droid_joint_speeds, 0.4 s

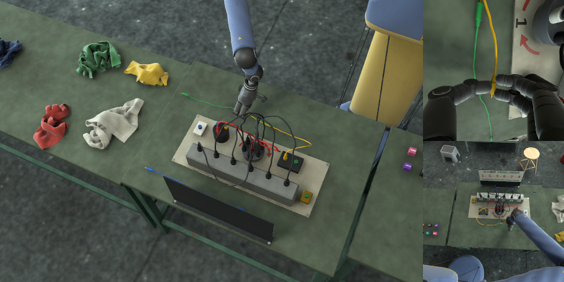R joints 61 73 -89 113 -61 -30 126, 600 -523 926, 20 -10 -97, 98 -4 20, 5, tips 0 -15 158, 15 13 160, -15 12 160. Torso joints 932. Base. Camera 1499 12 2623, -36 -31 -88, -50 86 -9

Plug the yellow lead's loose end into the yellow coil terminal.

[-0.27, 0.40, 0.06, 0.22, 1.04, -0.14, 0.42, 1.00, 0.000, 0.000, 0.000, 0.000, 0.000, 0.000, 0.000, 0.000, 0.000, 0.000, 0.000, 0.000, 0.000]
